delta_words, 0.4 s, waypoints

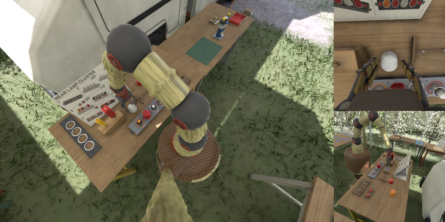R -276 838 397, 1 100 0, 64 -1 77, 74. Base. Camera 896, 0 92 39, 100 0 0

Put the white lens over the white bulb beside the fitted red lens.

R right 1 down 11 near 1 tipaway 0 B500500500
